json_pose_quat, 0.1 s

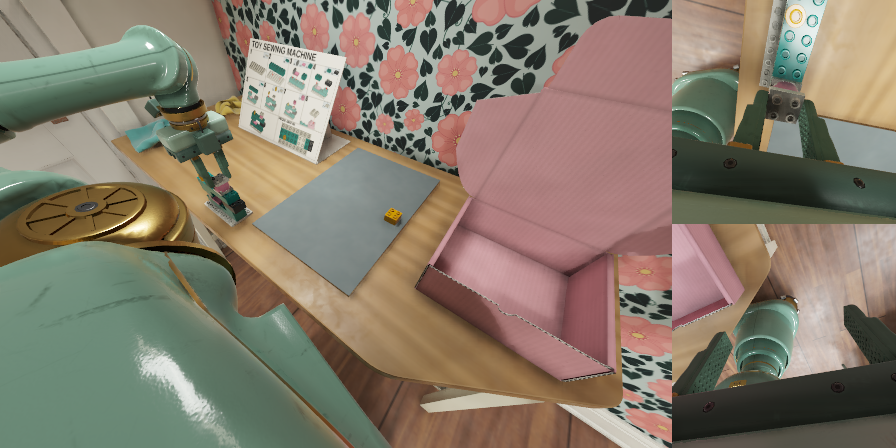R 456 -229 229, 0 0 -100, 0 -100 0, 110. L 228 535 120, 0 1 -100, 98 17 1, 31. Base. Head 49 49. Camera 158 57 424, 44 50 -75, 75 -66 0
{"right": {"position": [0.456, -0.229, 0.229], "rotation": [0.001, -1.000, 0.000, 0.000], "gripper": 0.110}, "left": {"position": [0.228, 0.535, 0.120], "rotation": [0.000, -0.643, -0.766, -0.004], "gripper": 0.031}, "base": [0.000, 0.000, 0.000], "head": [0.851, 0.851]}

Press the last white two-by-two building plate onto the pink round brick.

{"right": {"position": [0.457, -0.227, 0.229], "rotation": [0.000, -1.000, 0.000, 0.000]}, "left": {"position": [0.228, 0.536, 0.119], "rotation": [0.000, -0.643, -0.766, 0.001], "gripper": 0.041}}
